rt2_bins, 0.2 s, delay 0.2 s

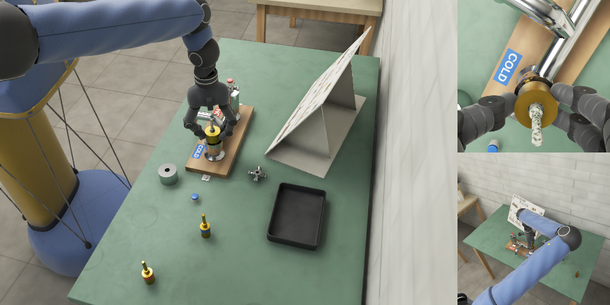R 739 -174 113, 1 0 -100, 94 34 1, 33, tips 0 -28 176, 15 27 178, -15 28 177. Base. Camera 977 -978 894, -16 68 -72, 98 20 -3

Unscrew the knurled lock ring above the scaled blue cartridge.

0 128 127 129 127 129 199 224 128 128 128 128 128 128 128 128 128 128 128 128
